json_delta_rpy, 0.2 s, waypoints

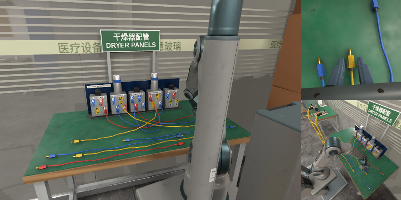R 454 -336 26, -11 -49 -87, -98 22 0, 24. Camera -305 373 535, 85 -38 -36, -41 -91 1

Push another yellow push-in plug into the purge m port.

{"arm": {"position": {"x": 0.4, "y": 0.7, "z": -9.1}}}
